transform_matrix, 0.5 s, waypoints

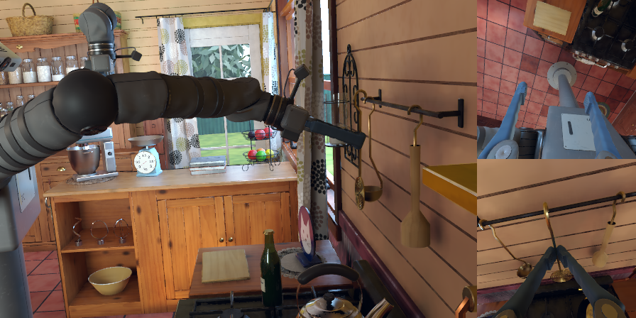R 814 -338 1230, 90 -21 -39, -23 -97 -1, 3. L 312 135 1288, 0 0 -100, -6 -100 0, 124. Camera 366 -1252 1382, 21 96 -18, 97 -22 -7
right matrix: 0.377 -0.230 0.897 0.814 -0.103 -0.973 -0.206 -0.338 0.920 -0.015 -0.391 1.230; gripper: 0.003
left matrix: 0.998 -0.061 0.000 0.312 -0.061 -0.998 -0.002 0.135 0.000 0.002 -1.000 1.288; gripper: 0.124

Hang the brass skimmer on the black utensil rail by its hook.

right matrix: 0.363 -0.219 0.906 0.824 -0.084 -0.976 -0.202 -0.341 0.928 -0.002 -0.372 1.231; gripper: 0.000
left matrix: 0.998 -0.061 -0.001 0.312 -0.061 -0.998 -0.002 0.136 0.000 0.002 -1.000 1.288
